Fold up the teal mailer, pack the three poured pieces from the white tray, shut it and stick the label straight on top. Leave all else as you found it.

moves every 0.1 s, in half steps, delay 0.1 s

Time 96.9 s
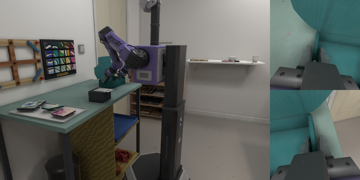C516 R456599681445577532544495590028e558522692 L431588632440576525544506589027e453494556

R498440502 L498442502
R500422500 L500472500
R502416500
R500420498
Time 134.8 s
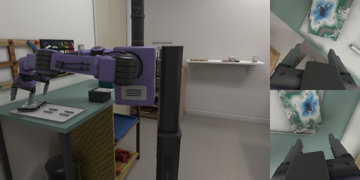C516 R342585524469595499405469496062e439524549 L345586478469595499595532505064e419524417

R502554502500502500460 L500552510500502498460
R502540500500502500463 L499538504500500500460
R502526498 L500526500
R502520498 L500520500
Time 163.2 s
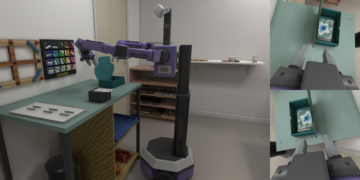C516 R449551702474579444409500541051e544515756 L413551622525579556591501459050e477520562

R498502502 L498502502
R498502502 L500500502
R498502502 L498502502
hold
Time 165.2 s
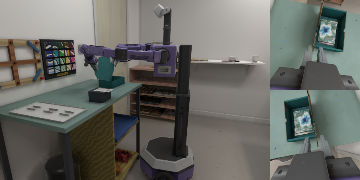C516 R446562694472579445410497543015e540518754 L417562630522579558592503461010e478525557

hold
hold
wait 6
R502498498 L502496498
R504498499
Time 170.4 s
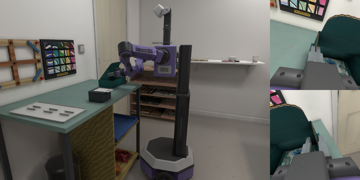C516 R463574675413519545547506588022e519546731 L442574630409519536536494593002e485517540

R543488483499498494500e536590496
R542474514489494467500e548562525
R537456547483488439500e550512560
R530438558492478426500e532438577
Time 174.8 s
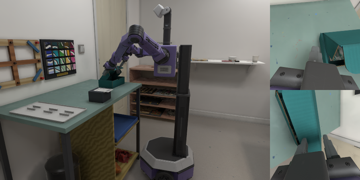C516 R460558659447581524426441533046e513530724 L433571619444572541567510574000e502491534

R507512497 L457496527466550480500e447538533
R507514497 L453500535459560474500e428558545
R507514497 L453504553458572476500
R507514497 L457510574461580483500
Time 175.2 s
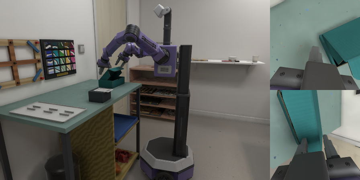C516 R462560658446581524426441533046e513531724 L425570623466586537587514547000e494493543

R509516496 L474522599469584493500
R509516496 L489532610477586501500
R507512497 L507542614485578505500
L518550613488566508500
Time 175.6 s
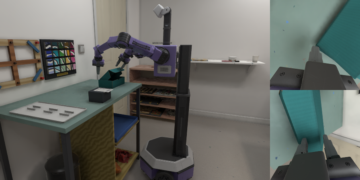C516 R463563657447581524426441533046e513531724 L419574640491595528599512492000e481503565

L527556607492542506500e487546593
L535560600e495540577
L528546568
hold
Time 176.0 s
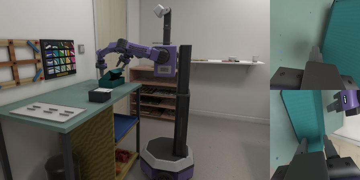C516 R463563657447581524426441533046e513532724 L424584661497597525591513461000e478513584

L501504504
hold
L498500500
hold
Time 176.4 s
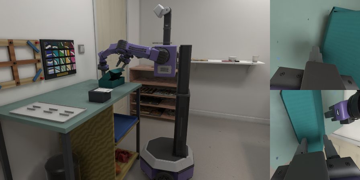C516 R463563657447581524426441533046e513532724 L426587665496597525591514461000e478514587

L507508497
L516514493
R498510502 L518516492
R497520505 L513510495
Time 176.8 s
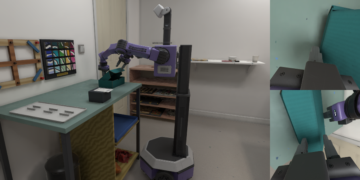C516 R463563657447581524426441533046e513532724 L428588664496597525591514462000e478514585

R492534508e503532503 L507504497
R486540509 L504504499
R484546509
R486546507
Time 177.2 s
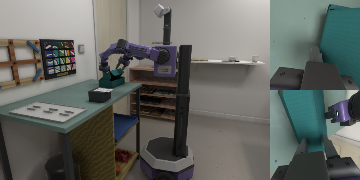C516 R462569658447581524426442533046e513536725 L429589664495597525591514462000e478513584

R490546506e506536501
R493542505
R495538503
R498532502500500500500
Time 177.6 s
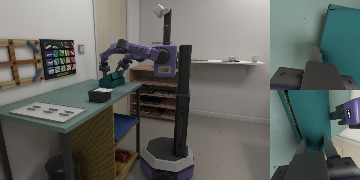C516 R461577659447581524426441533047e514542725 L429589664495597525591514462000e478513584

R500524502496500489500
R502512502489500475500e502506500
R502506500486500464500e502502502
R504504499482500461505
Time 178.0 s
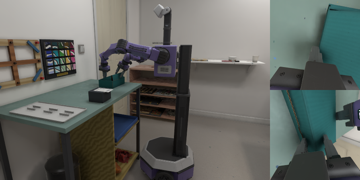C516 R462580658454587521421450535047e515544725 L429589664495597525591514462000e478513584

R509504496483500459500
R513502495482500461509e497498495
R516508493487500468500e499504496
R516516493490500479505e501512496
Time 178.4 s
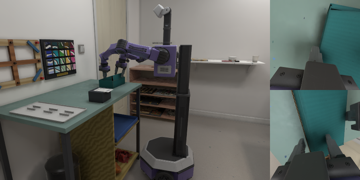C516 R463580658478597510412475540061e514543725 L429589664496597525591514462000e478513584

R512526494
R509532496
R507534497
R505534497
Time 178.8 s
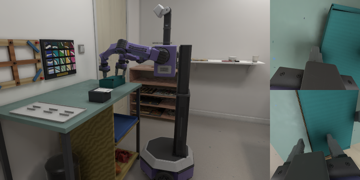C516 R465585657483598507410482540066e515545725 L429589664496597525591514462000e478513584

R504526499
hold
hold
L493458484
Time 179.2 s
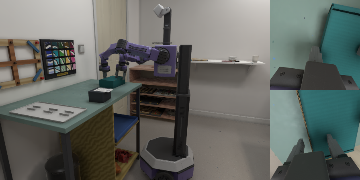C516 R465588657483598507410481540067e515547725 L429589664496597525591514462000e478513584

L487418466
L486404433
R500498500 L492426406500500500530
R494470501e495486495 L493446386e515472399
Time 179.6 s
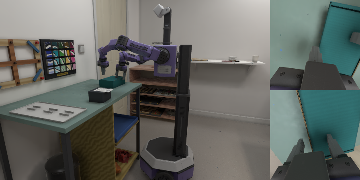C516 R465588657483598507410481540067e515548725 L427576656495597525591514462000e479507579

R483434502499500496500e488464491 L495456378
R464412504497500493500e481446483 L495460376
R449414507495500487460e479446473 L496464382
R436424510492500482460 L498476420498500498500
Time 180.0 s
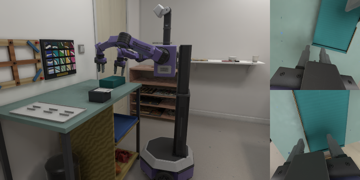C516 R461577657486599506410485540066e514542723 L426567633495597525591515462030e483502559

R434434512490500479460 L500490463
R453458510493500486472
R478482507 L500502502
hold
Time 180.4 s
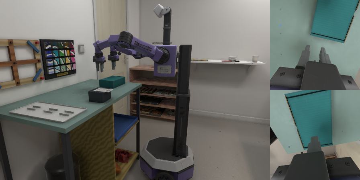C516 R451566659498600501409498541000e510533716 L425565626496597525591514462030e485501552

hold
hold
hold
hold
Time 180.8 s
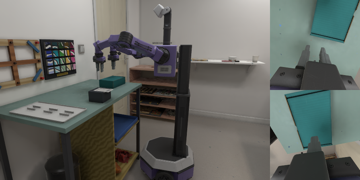C516 R451566659497600501409497541000e510533716 L426565626496597525591514462030e485501552

hold
R500500500
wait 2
B499500501
B493500510
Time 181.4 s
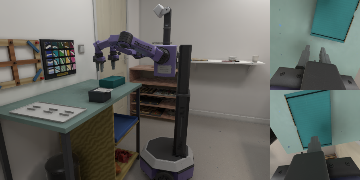C516 R451566659497600501409497541000e510533716 L425565626496597525591514462030e485501552

B483500527
R505496495 L506498493 B472499543
R508494490 L508494490 B465499552
L508494492 B462498555
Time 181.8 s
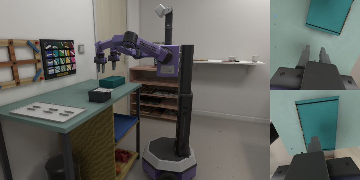C516 R454567648498600501406498533000e509533708 L432566612494597524594513469030e498501543

B465499551
B473499540
B484500523
R492504506 L492504506
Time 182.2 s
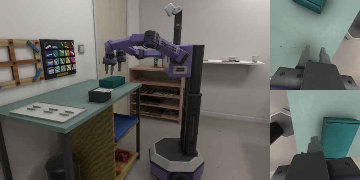C516 R469565625497600501402497518000e513533694 L453565586490597523598514484030e527501529

hold
hold
hold
hold
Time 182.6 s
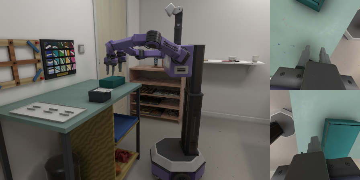C516 R469566625497600500402497518000e513533693 L453566586490597523598513485030e529501528

hold
hold
hold
hold
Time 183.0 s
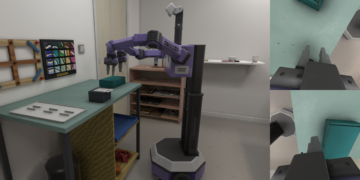C516 R470566624497600501402497517000e513533693 L454565585490597523598514485030e530501528

hold
hold
L516470473
L533440446
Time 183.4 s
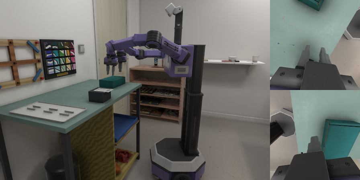C516 R470566624497600501402497517000e513533693 L454565585490597523598514486030e530501528

L545416426
L549414421
L548414423
L546416424
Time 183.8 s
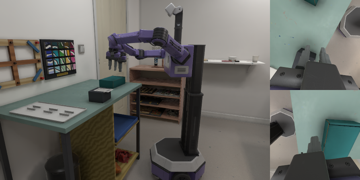C516 R470566623497600501401497517000e513533693 L460552573489597523598514486030e539497519

L543416426e554496461
L546416424
L546416422
L546416422
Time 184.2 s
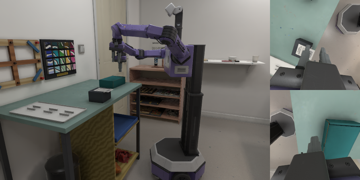C516 R469566624497600500402497517000e513533693 L469537559489597523598514486030e550496511

L546416424
L546416424
L546416424
L543420428
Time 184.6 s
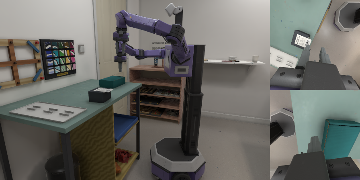C516 R470566624497600500402497517000e513533693 L477521545489597523598514486030e559495507

L529446451
L515474477
hold
hold
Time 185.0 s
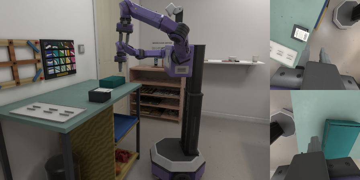C516 R470566623497600501402497517000e513533693 L483510535489597523598514486030e563493507

hold
L500500500
L500500502500498500500
L497504505502494498500
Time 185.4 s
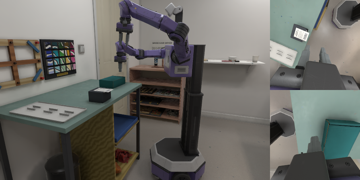C516 R470566624497600501402497517000e513533693 L483510535490597523598514486030e563493507

L493510513505488497500
L488518518507482495500
L482524525509474496500
L479532528512466494500
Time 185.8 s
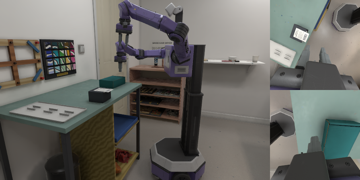C516 R470566624497600501402497517000e513533693 L482512537490596525599512493030e563493507

L474538533512458494500e497498503
L470546534514454493500e499496504
L463550537518448494500e499494506
L459556536520442494500e497496503
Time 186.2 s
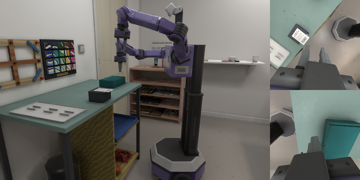C516 R470566624497600501402497517000e513533693 L477519542487595529598508519030e562493508

L455562535522436495500e497496503
L452568532524432495500e497496503
L449572527526430496500e497496503
L448576521527428498500e497496503
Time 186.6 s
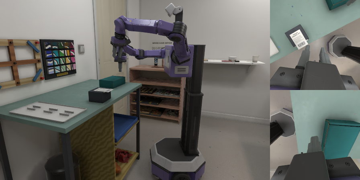C516 R470566624497600501402497517000e513533693 L469531549478591535583499556030e561492508

L447578515529426500500e499496504
L449580507530424503500e499496504
L453578498532424505500e499496504
L458574488535426508500e500496502
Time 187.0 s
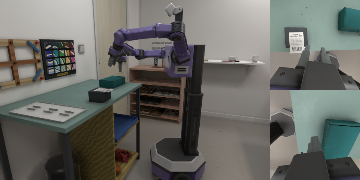C516 R470566624497600501402497517000e513533693 L459545552462585536548485586030e560491510

L463570481537428510500e499494504
L469566473538432513500e499494504
L477560466539438517500e499496504
L484552462541444519500e500498502
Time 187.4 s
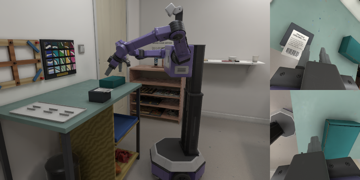C516 R470566624497600501402497517000e513533693 L452559549442575532507465593030e560490510

L492542461540450521500e500498502
L501534461542454522500e500498502
L510528465542462522500e498498502
L518520473544470522500e498498502
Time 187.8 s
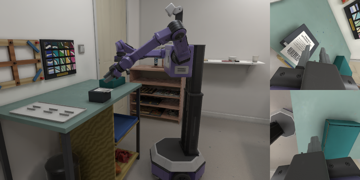C516 R470566624497600501402497517000e513533693 L450568542423558526483441579030e560490510

L526512477544474522500e497498503
L531508480547478521500e497498503
L534502485547484519500e498498502
L538498488546488516500e498500502
